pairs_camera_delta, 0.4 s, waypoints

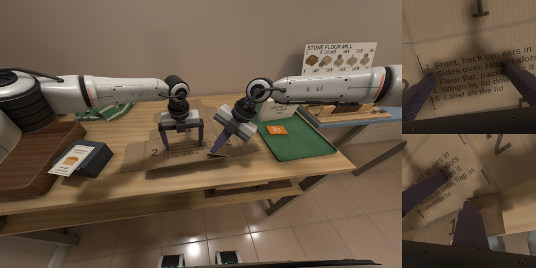R 50 60 511, -41 68 60, 78 61 -16, 0. L -72 48 573, 0 69 72, 99 -11 10, 127. Base. Head -3 46. Camera 460, 0 -70 -72

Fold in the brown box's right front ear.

R: position x=+33 y=-49 z=+39 rotation rx=-1.1 ry=+4.2 rz=+0.6 grip=+1 | L: position x=-1 y=+15 z=+11 rotation rx=-0.6 ry=+0.5 rz=+0.5 grip=+1 | base forward=+0 left=+0 turn_left=+0.0
